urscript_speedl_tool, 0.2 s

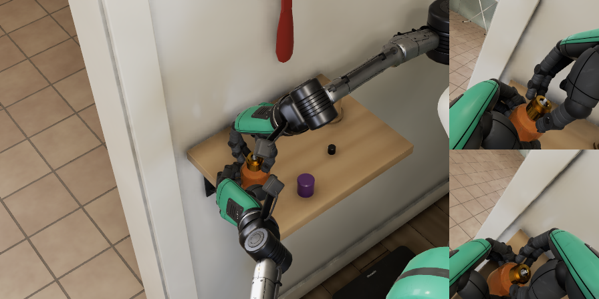R -9 999 870, -3 100 2, -77 -4 64, 31, tips 15 20 125, 25 66 126, 7 66 126, -10 41 58, -22 41 52. L -8 1044 873, 38 40 84, 91 2 -42, 44, tips 15 -13 124, 20 -72 125, 4 -73 125, -12 -73 122, -27 -87 109. Camera 1083, -4 74 67, 100 6 0

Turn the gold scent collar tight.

speedl(in_tool([0.012, -0.005, 0.002, 0.02, 0.08, -2.06]), a=5) # right
rq_move(162) # right
set_thumb([0.000, 0.021, 0.000]) # right
set_index([0.000, 0.000, 0.000]) # right
set_middle([0.000, 0.000, 0.000]) # right
set_ring([0.000, -0.005, 0.023]) # right
set_little([0.005, -0.007, 0.018]) # right
speedl(in_tool([0.000, 0.000, 0.000, 0.00, 0.00, 0.00]), a=5) # left
rq_move(177) # left
set_thumb([0.000, 0.000, 0.000]) # left
set_index([0.000, 0.000, 0.000]) # left
set_middle([0.000, 0.000, 0.000]) # left
set_ring([0.000, 0.000, 0.000]) # left
set_little([0.000, 0.000, 0.000]) # left
